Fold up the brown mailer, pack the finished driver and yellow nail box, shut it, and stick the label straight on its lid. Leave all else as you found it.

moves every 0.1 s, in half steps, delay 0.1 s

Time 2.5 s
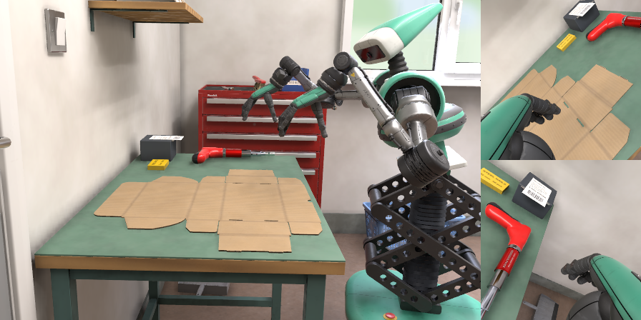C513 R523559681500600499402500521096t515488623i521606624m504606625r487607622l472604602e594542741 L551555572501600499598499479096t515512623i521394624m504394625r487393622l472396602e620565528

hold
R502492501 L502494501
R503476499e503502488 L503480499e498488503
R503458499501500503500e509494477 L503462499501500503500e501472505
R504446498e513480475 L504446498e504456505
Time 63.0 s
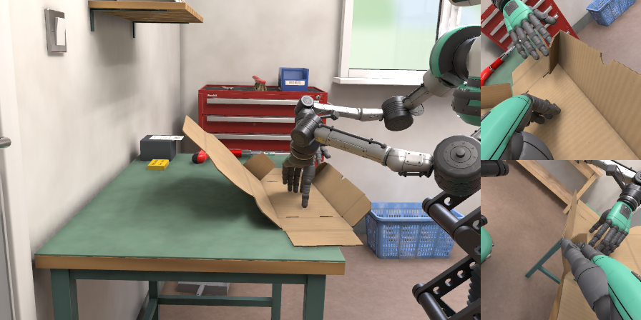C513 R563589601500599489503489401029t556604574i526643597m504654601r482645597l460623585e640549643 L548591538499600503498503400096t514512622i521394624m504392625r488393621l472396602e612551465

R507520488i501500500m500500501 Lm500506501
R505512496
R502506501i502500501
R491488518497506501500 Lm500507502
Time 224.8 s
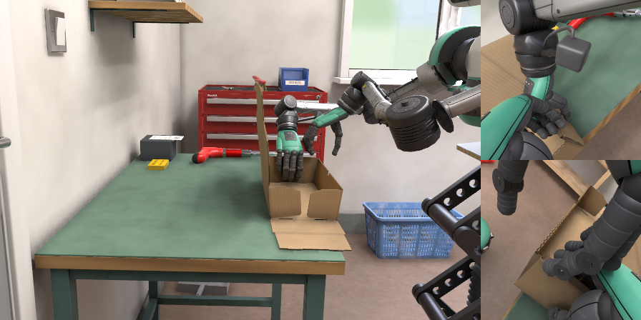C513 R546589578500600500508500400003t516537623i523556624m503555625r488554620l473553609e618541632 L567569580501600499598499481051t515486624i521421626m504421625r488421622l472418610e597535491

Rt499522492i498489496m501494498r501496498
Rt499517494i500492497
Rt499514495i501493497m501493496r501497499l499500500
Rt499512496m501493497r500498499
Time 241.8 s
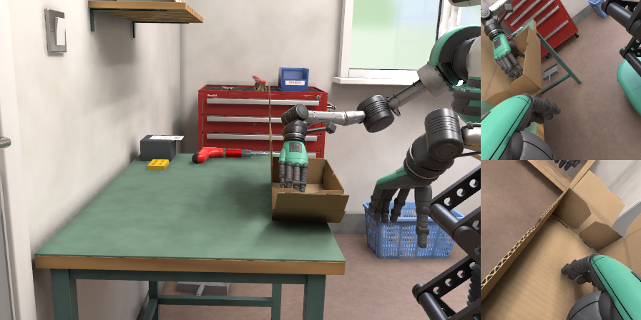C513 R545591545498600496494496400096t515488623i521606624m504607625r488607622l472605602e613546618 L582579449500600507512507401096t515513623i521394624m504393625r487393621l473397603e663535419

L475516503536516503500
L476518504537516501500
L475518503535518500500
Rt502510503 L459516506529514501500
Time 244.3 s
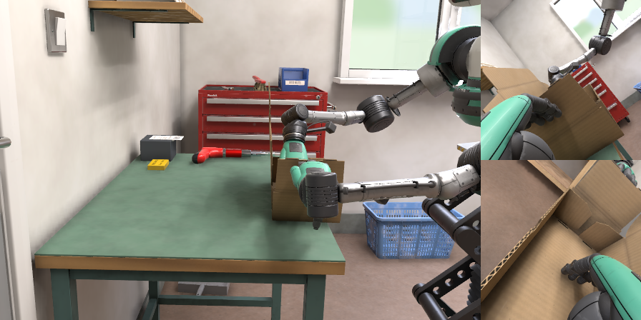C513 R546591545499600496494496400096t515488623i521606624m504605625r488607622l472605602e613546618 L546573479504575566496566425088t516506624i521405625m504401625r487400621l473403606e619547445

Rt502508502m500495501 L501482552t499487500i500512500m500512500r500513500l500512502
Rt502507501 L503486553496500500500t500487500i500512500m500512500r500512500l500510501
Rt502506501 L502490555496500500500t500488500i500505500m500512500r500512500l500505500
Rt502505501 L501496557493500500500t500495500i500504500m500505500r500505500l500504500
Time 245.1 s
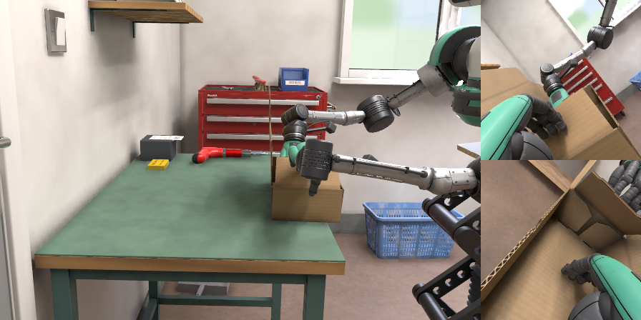C513 R546591545499600496495496400096t515488622i521606624m504606625r488607622l472605602e613546617 L547571501503581559495559420046t515485624i521425625m504423625r488422621l473420609e622553450

Rt503504501m501496502 Lt500499500i500498500m500500501
Li500496501m500498501
L498506503
Rt502504501 Li500499500
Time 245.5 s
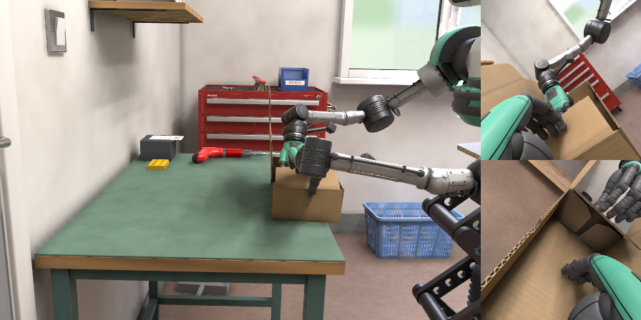C513 R546590545499600496495496400096t515488622i521606624m504605626r488607622l472605602e613546618 L547571503503582558495558418046t515484624i521423626m504424625r488423621l473420609e622553450

hold
Rm500497501 Lt499498501
Lm500498501
Rm500498501 Lm500497500
Lt500497500
hold
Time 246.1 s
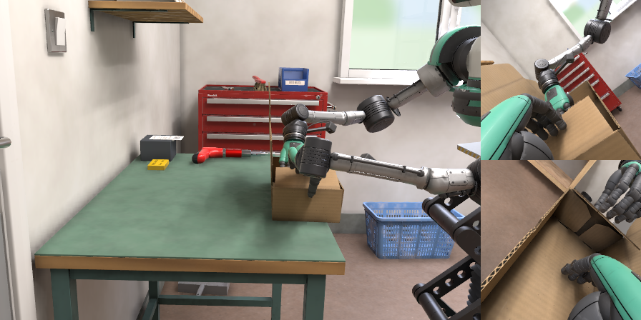C513 R546590545499600496495496400096t515488622i521606624m504605626r488607622l472605602e613546618 L547572503503582558495558418047t515485625i521423625m504423625r488423621l473420609e622553450

Lt500496499m500498501
Lm500499501
Rm501499501 Lt500495499
Lt500497500r500501500
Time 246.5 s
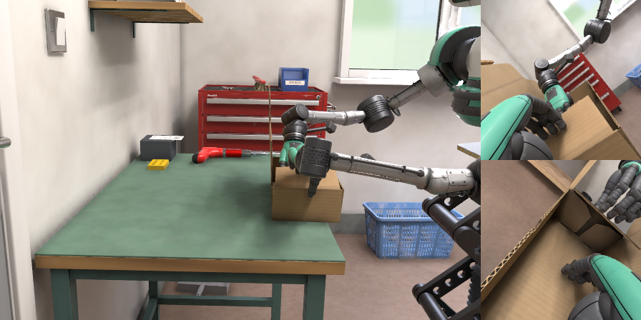C513 R546590545499600496495496400096t515488622i521606624m504605626r488607622l472605602e613546618 L547572503503582558495558418047t515485624i521423625m504422625r488423621l473420609e622553450

Lt500494500i500502500m500501500r500505500l500505500
Lt500492500i500504500m500502500
Lt500492499
Rm500500501 Li500502500
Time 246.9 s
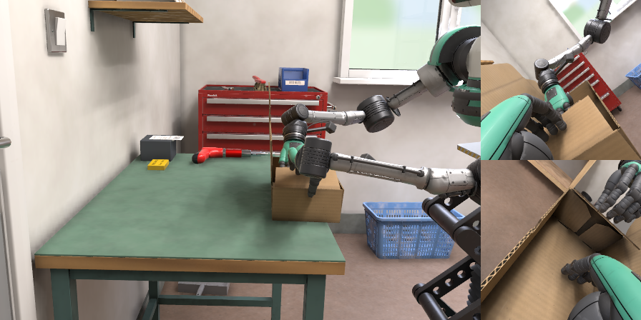C513 R546590545499600496494496400096t515488622i521606624m504606626r488607622l472605602e613546618 L547572503503582558495558418046t515484625i521425625m504422625r488427621l473425609e622553450

Lt500494500i500501500m500501500
Lt500496500i500500499
Rm501500500 Lt500497500i500499500m500500499
hold
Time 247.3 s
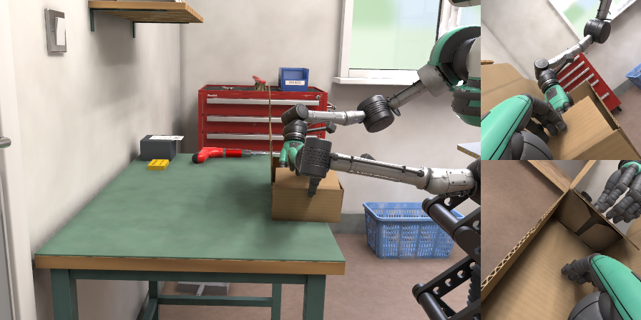C513 R546590545499600496494496400096t515489622i521606624m504606626r488607622l472605602e613546618 L547572503503582558495558418046t515484625i521425625m504423625r488427621l473425609e622553450

Rm501500500 Lt500498499m500499500
hold
Rm500500501 Lt500498500
Lt500495500i500501500m500501500
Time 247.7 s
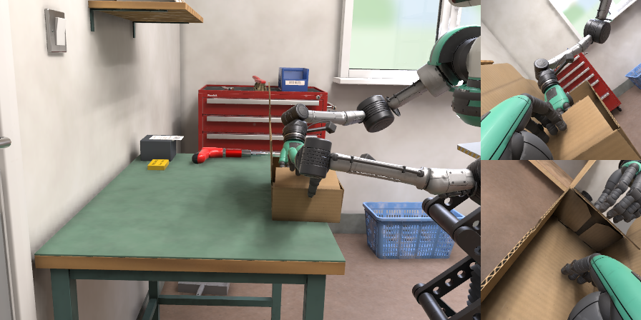C513 R546591545499600497494497400096t515489622i521606624m504606625r488607622l472605602e613546618 L547572503503582558495558418047t515485624i521425625m504422625r488427621l473425609e622553450

Lt500493500
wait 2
Rm500501500 Lt500495500
Lt500496500i500501500
Lt500497500i500499500
Rm500501501 Lm500499500
Lt500498500
hold
Lt500496500i500501500
Lt500495500m500501500
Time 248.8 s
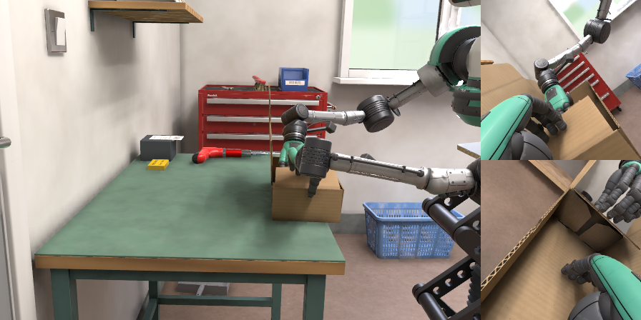C513 R546590545499600496494496400096t515489622i521606624m504606625r488607622l472605602e613546618 L547572503503582558495558418047t515485624i521424625m504423625r488427621l473425609e622553450

Lt500494499
hold
hold
Lt500495500
hold
Rm500502500
hold
Lt500496500
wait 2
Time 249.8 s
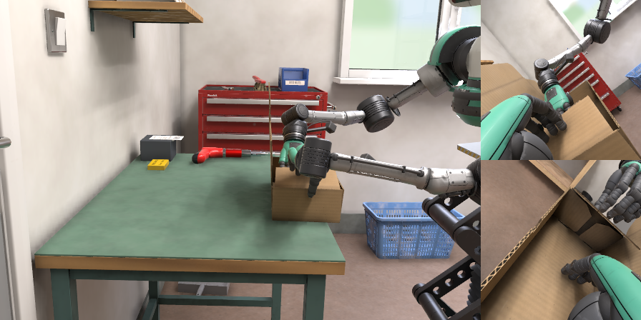C513 R546591545499600497494497400096t515489622i521606624m504606625r488607622l472605602e613546618 L547572503503582558495558418047t515485624i521424625m504423625r488427621l473425609e622553450

hold
hold
Rt503503500m500502501
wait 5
Lt500496500
hold
Rm499501500
hold
hold
Li500499500
hold
hold
Li500501500
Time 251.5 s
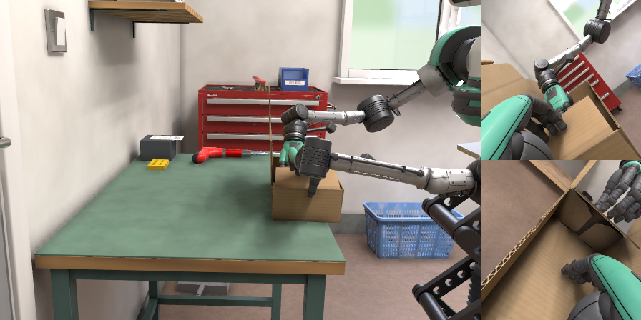C513 R546591545499600497495497400096t515489622i521606624m504607625r488607622l472605602e613546618 L547572503503582558495558418047t515485625i521424625m504423625r488427621l473425609e622553450

Rm500500501 Li500501500
Lt500495499
L499506502498500499500
L501514503488500500500
L505526503477500500500t500495500
L507530504469500500500t501495500
L504528505468500502500t501496500
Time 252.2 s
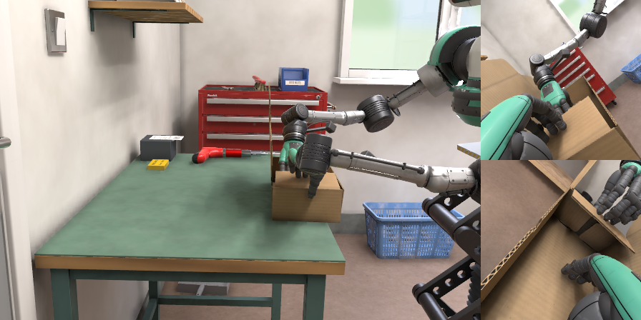C513 R546590545499600496495496400096t516489622i521606624m504607625r488607622l472605602e613546618 L548575503503588548495548413045t514483624i521424625m504422625r488427621l473425609e622552448

L500522507468500502500t501498500
L499522509467500501500t501499500
L499520509467500501500t501500500i500499500e488484493
L498522508467500501500m500499500
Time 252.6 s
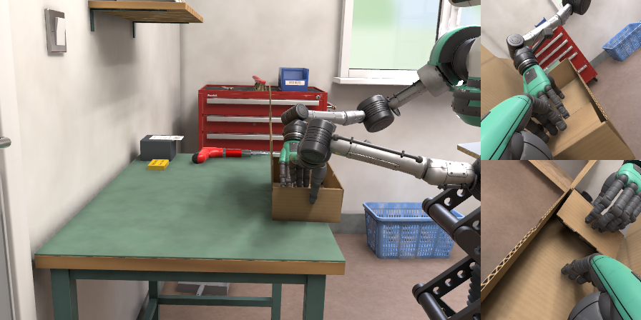C513 R546590545499600497495496400096t515489622i521606624m504607625r488607622l472605602e613545618 L548578504501596527495527404044t515483624i521425625m504423625r488427621l473425609e621550447

L498518503477500500500
Lt499499500
Rm500499500 L498506499497500501500t499497500i500501500m500501500
Lt499496500
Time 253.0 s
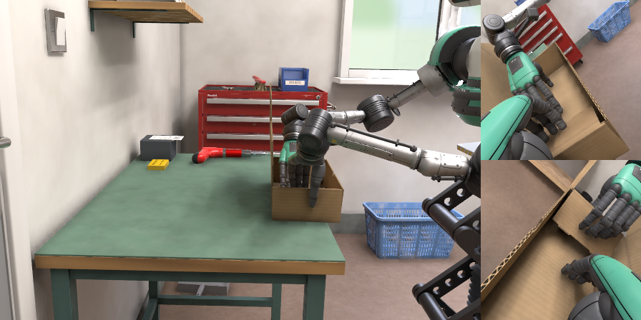C513 R546590545499600497495496400096t516489622i521606624m504607625r488607622l472605602e613545618 L548581504501599515495515401046t515484624i521424625m504422625r487427621l473425609e619548447

Lt500495500
Li500502500m500501500l500501500
Lt499497500
Lt499498500i500501500
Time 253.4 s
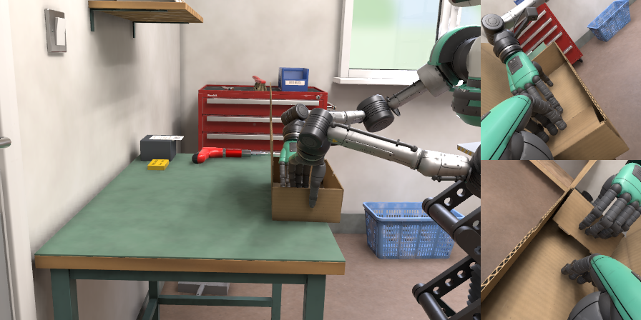C513 R546591545499600497495497400096t515489622i521606624m504607625r488607622l472605602e613545617 L548581504500599514495514401045t515483624i521424625m504423625r487427621l473426609e620548446

Rm500499501 L498510499492500498500
L499518502481500500500t500498500
L498526503478500501500t500499500
L499530502484500500500i500499500
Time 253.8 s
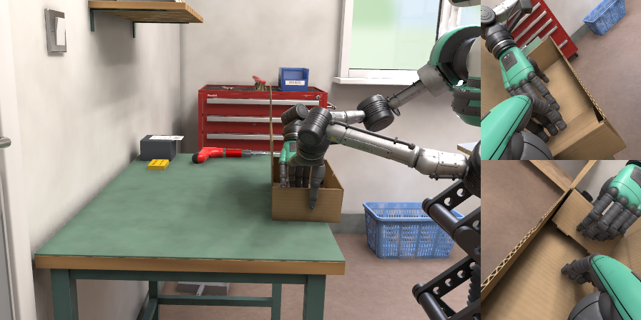C513 R546591545499600497495497400096t515489622i521606624m504607625r488607622l472605602e613545617 L548583505500600504495504400045t514483624i521424625m504423625r487427621l473426609e618548447

L498524499491500499500m500499500
L498512496496500500500t501499500
Li500501500
Rm500498502 L498504499r500499500
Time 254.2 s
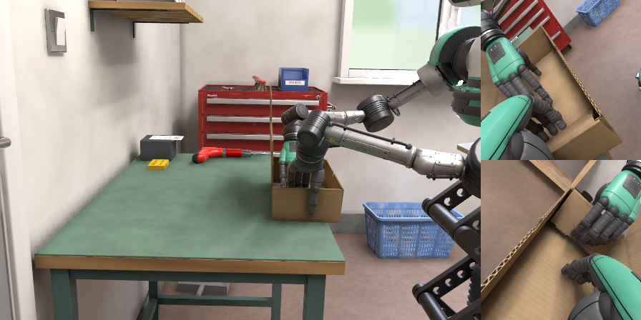C513 R546591545499600497495497400096t516489622i521606624m504607625r488607622l472605602e613545617 L548586504500600500494500400046t515484624i521423625m504422625r487427621l473426609e618548448

L498504499t501498500
hold
Lt500499500
Rm500498501
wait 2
Rm500498500
hold
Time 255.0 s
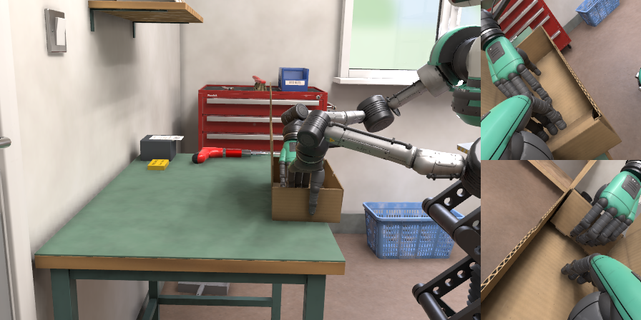C513 R546590545499600496495496400096t516489622i521606624m504607626r488607622l472605602e613546618 L548586504500600500495500400046t515483624i521424625m504422625r487426621l473426609e618548448

hold
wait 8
Rm500498502
hold
hold
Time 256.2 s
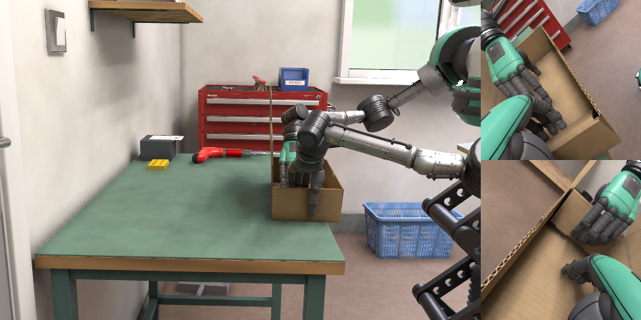C513 R546590545499600496495496400096t516489622i521606624m504607625r488607622l472605602e613545618 L548586504500600500495500400046t515483624i521424625m504422625r487426621l473426609e618548448

hold
hold
Rm499498501
hold
hold
Rm500498500
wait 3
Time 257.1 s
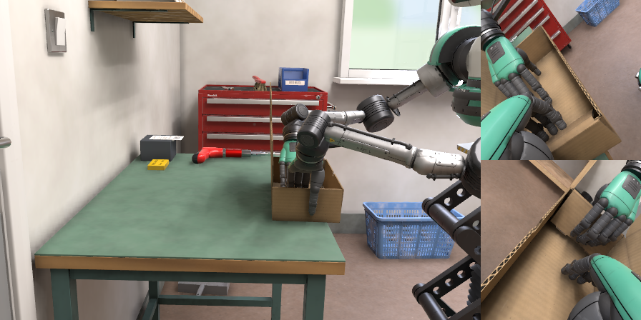C513 R546591545499600497495497400096t516489622i521606624m504607625r488607622l472605602e613545617 L548586504500600500495500400046t515483624i521424625m504422625r487426621l473426609e618548448

hold
hold
hold
Rm500497501
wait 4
Rm500497502
hold
hold
L497502498t501492499i500504500m500502500
L496502495500502500500
L497502493500504500500i500505500m500503500r500501500l500501500
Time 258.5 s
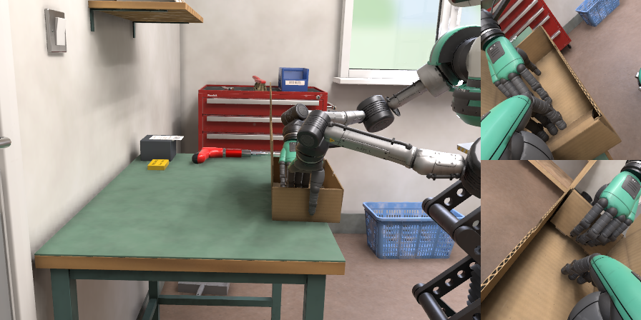C513 R546590545499600496495496400096t516489622i521606624m504606626r488607622l472605602e613546618 L548586504500600500494500400043t515481624i521424625m504423625r487426621l473426609e618548448

L497502493500506500500t500493499i500506499m500503500l500502500
L496502495t500493499i500507499m500503500
L496502495500504500500t500492499i500508499m500503500r500501500l500502500
Rm500497501 L496502495500504500500t500492499i500508499m500503500l500502500
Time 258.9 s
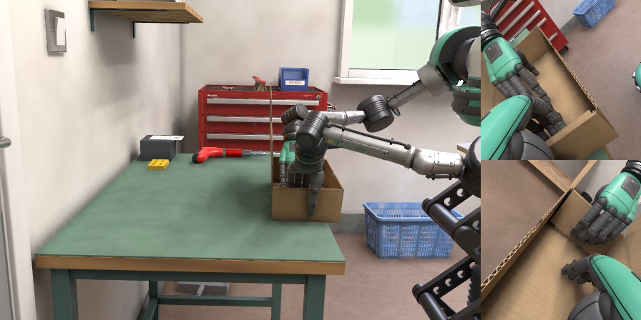C513 R546590545499600496495496400096t516489622i521606624m504606626r488607622l472605602e613546618 L548586503500600500491500400035t516477624i521427625m504426625r488427621l473428609e617547448

L497502493500504500500t499491498i500508498m500504499r500501500l500503500
L497502493500504500500t499490498i500509498m500504499r500501500l500503500
Rm500497500 L495502492500504500500t499490498i500509499r500501500
L494502494500504500500t499490498i499508499m500503500r500502500l500502500
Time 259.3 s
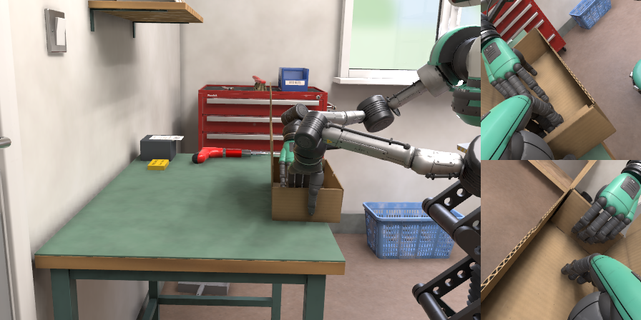C513 R546590545499600496495496400096t516489622i521606624m504606626r488607622l472605602e613546618 L548587502500600500488500401025t516471623i521432624m504431624r488428621l472431609e617547448

Rt503503501 L496502495500504500500t499490497i499510498m500503500l500502500
L495504492500506500500t499489497i499513497m500505499r500502500l500503500
L495504492t498488497i500514497m500505499r500502500
L495504492498502499500t498487496i500514496
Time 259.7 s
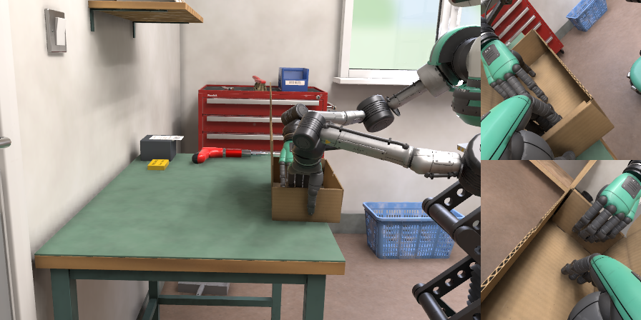C513 R546591545499600497495497400096t516489622i521606624m504606625r488607622l472605602e613545617 L547587501500600501485501401022t517468623i521432625m504432624r488430621l472434609e616547448

Lt498487496i500515496m500505499r500502500
Rm500498502 Lt498486495i499516495m500506498r500502500
L496504495t498485495r500502500
Rm500497502 Lt498484494i499517495r500503500
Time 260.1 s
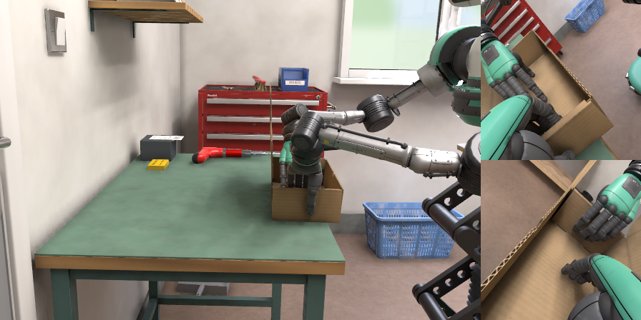C513 R546590545499600497495497400096t516489622i521606624m504607625r488607622l472605602e613545617 L547587501500600501485501401021t517468623i521432625m504433625r488433621l472435609e616546448

Lt498483494m501506498
Lt499482494i500517495m501507498r500503499
Rm501497501 Lt499481493i500518495r500503499
Lt499480492i500519494
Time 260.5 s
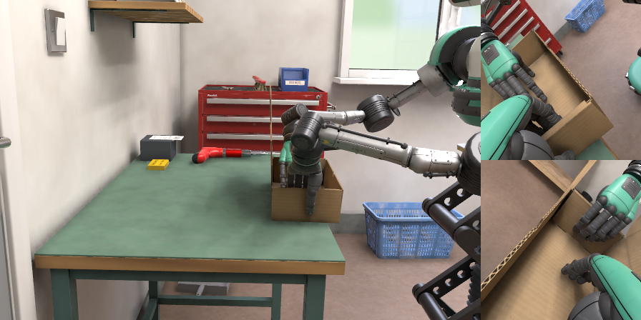C513 R546590545499600497495496400096t516490622i521606624m503607626r488607622l472605602e613545617 L547587501500600501485501401020t516468623i521432625m504433624r488435621l472435609e616546448

L498508496t499479492i499519494
Rm501496501 L498512496t499478491i499520493m500508497
L498514496
L498518496t499476490i499521493r500503499
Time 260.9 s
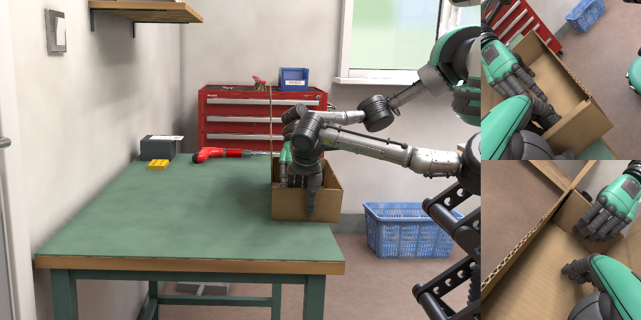C513 R546590545499600497494497400096t516490622i521606624m504607626r488607622l472605602e613545617 L547587501500600501485501401020t516468623i521433625m504434624r487435621l472435609e616546448

Rm501496500 L498522496
L498524496t499474489i499521493m500508497
L496528495t503471487i499519494m500507498
L496530495
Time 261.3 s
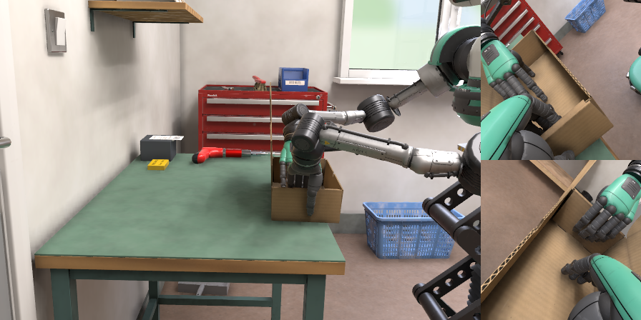C513 R546591545498600497494497400096t515490622i521606624m503607625r488607622l472605602e613545617 L547587501499600501484501401019t516467623i521433625m504434624r487436621l472435609e616547448

L498530496
Rm502496501
L498530496497500498500
hold
Rm502496502
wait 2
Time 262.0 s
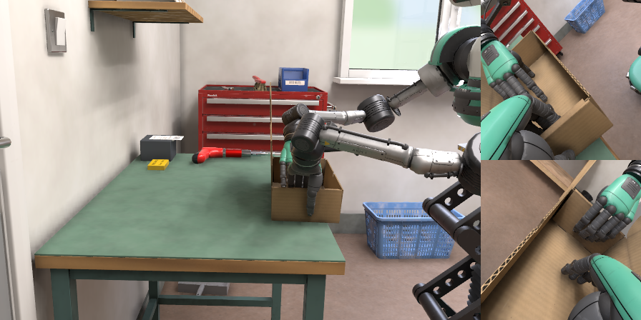C513 R546590545498600497494497400096t515490622i521606624m504607625r488607622l472605602e613545617 L547587501499600502484501401019t517467623i520433625m504433624r487436621l472435609e616547448

hold
hold
hold
hold
Rm502496501
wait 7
Rm502496500
hold
hold
hold
hold
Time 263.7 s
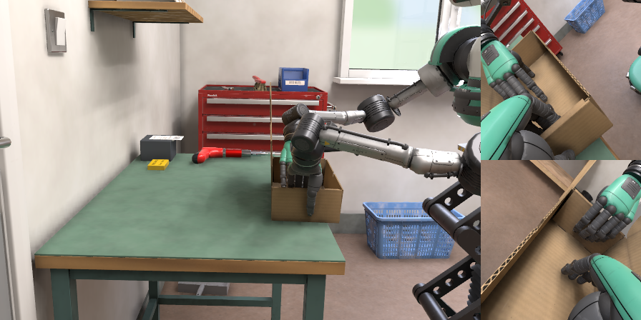C513 R546591545498600497494497400096t515490622i521606624m505606625r488607622l472605602e613545617 L547587501499600502484501401019t517467623i520433625m504433624r487436621l472435609e616547448

hold
Rm501497501
hold
Rm500497502
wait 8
Rm500498500 L497522501
L499516506t501478491i500516496m500506499
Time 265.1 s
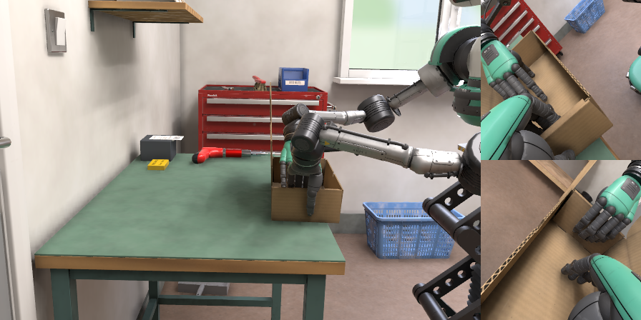C513 R546590545498600497495496400096t515490622i521606624m504606626r488607622l472605602e613546617 L547587501499600501484501401019t517467623i520433625m504434624r487436621l472435609e616547448

L498520508t500485495i500511497m500503499r500501500
L499522506t500490497i500508498m500501500
Rm499499501 L498524503t499492498i500506499r500499501
L498526503t499494499i500504500m500499501
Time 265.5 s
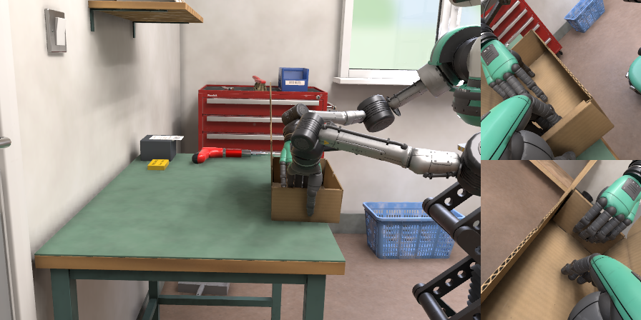C513 R546591545499600497495497400096t515490622i521606624m504606625r488607622l472605602e613545617 L547587501499600501484501401021t517470623i521434625m504434624r487436621l472435609e616547449

Lt499495499i500503500
Lt499496499i500503499m500499500
Rm499499501 Lt499496499i500503499m500499500r500501500
Lt499497499
Li500502500
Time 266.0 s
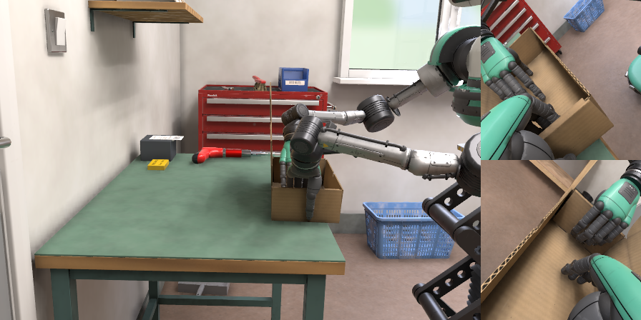C513 R546590545499600497495497400096t516490622i521606624m505606625r488607622l472605602e613545617 L547589502500600500484500401025t516472624i521433625m504433624r487436621l472435609e616547449

Rm499500501
L498510499t500497500i500501500
Li500502500
Rm498500501
hold
Lt501490498i500506499m500501500
Lt502478493i499512497m500505499r500502500
Lt504467486i499518494m501508497r501504499
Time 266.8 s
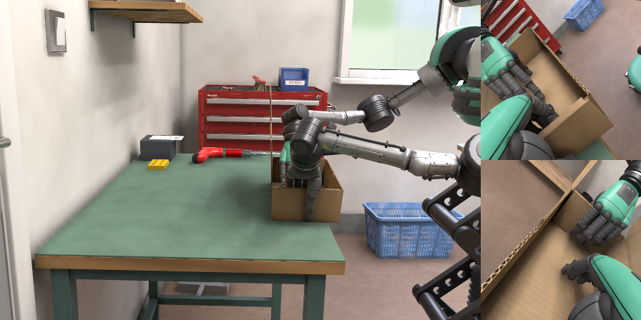C513 R546590545499600496495496400096t516490622i521606624m504606626r488607622l472605602e613545617 L547589502500600500484500401025t516472624i521432625m504433625r487436621l472435609e616547449

L499506497t504465484i499520493m501508497
Rm498501500 L499504497i499521493m500509497r500505499l500502500
L498500499
L499498502t505469486i500518494m500506499r500503499l500502500
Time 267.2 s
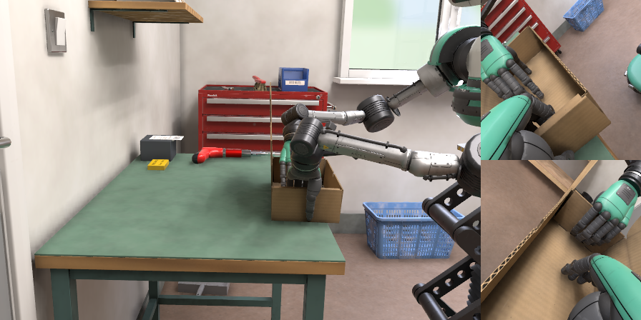C513 R546590545499600496495496400096t516489622i521606624m504605626r488607622l472605602e613546617 L547590500500600500484500401013t516466622i520438624m504438623r488440621l472436609e616547449

L498496503t505470486m500505499r500503499l500502500
Rm498502500 Lt504473487i500515495m500504499l500503500
Rm498502500 L500496504i499516494m500505499l500504500
L501496503t503473486i499517493m501506498
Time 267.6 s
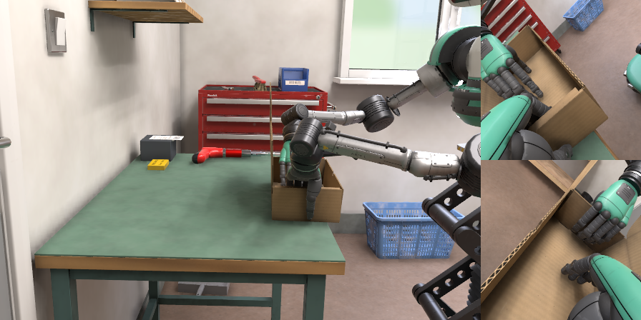C513 R546590545499600497495497400096t516489622i521606624m504605625r488607622l472605602e613545617 L547590500500600500484500401004t517460621i521441624m504442623r487443620l472439609e616547449

Rm498502501 Lt504472486i499518493l500503500
Rm498502501 Lm500507498
Rm498502501
hold
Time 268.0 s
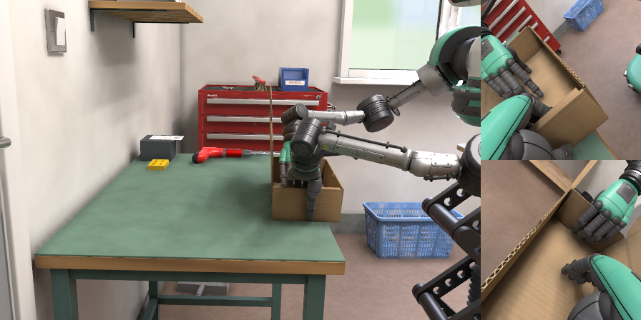C513 R546590545499600497495497400096t516490622i521606624m504606625r488607622l472605602e613545617 L547590500500600500484500401004t517460622i522442625m504443624r487443620l472442609e616547448

hold
hold
hold
Lm501507496
hold
hold
hold
Rm498503500
Rt502502500
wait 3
Rt501502501m499501500
hold
hold
Rm500501500
